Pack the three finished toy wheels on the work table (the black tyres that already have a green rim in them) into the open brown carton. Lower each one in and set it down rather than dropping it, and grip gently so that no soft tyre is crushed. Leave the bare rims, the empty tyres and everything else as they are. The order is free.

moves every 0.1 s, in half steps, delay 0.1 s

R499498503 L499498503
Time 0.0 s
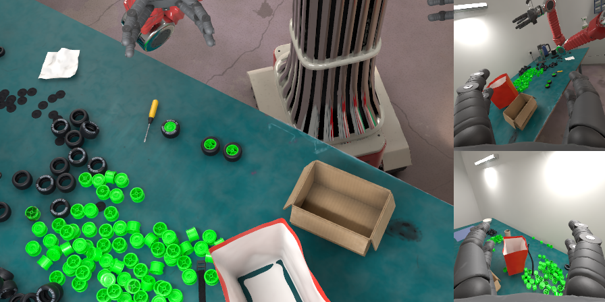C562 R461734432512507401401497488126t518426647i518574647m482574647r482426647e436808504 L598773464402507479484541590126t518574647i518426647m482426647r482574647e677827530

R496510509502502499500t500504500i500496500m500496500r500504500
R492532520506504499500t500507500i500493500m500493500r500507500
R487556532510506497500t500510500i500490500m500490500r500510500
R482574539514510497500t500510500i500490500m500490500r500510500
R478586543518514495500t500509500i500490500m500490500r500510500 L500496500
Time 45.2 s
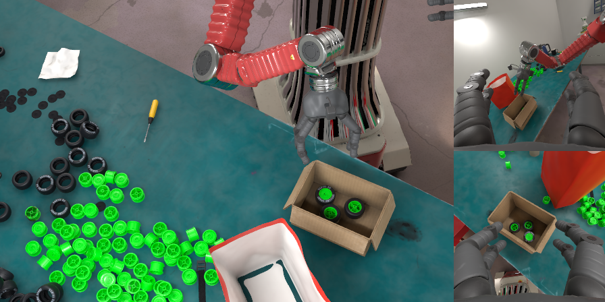C562 R536818418506581441400500490086t518449647i518551646m482551646r482449647e477823481 L598773464402507479484541590126t518574647i518426647m482426647r482574647e677827530

done
